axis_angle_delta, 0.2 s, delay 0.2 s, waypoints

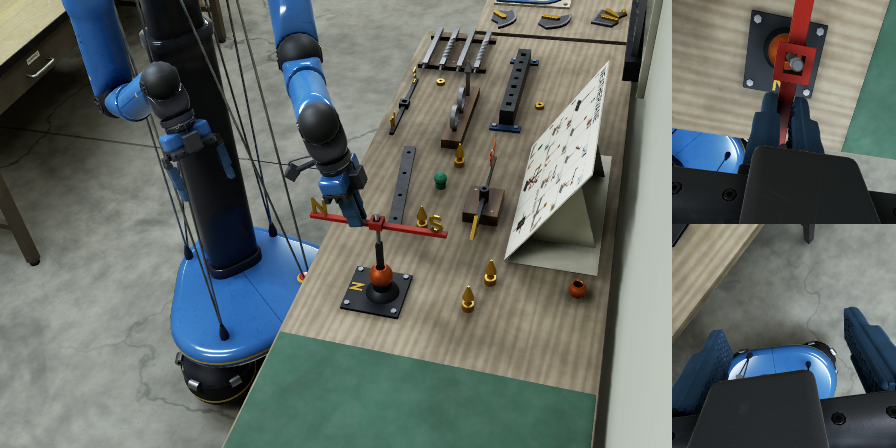R 405 -172 244, 42 6 -91, 3 -100 -5, 94. L 643 33 208, 18 16 -97, 64 -77 -1, 12. Base. Camera 1649 -531 1214, -67 34 -66, 53 85 -9

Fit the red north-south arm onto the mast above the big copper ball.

right position: 0.0 0.0 0.0
left position: 0.0 0.0 -4.3; rotation: -0.10 -0.16 0.98 2.9; gripper: 0.0
base: 0.0 0.0 0.1
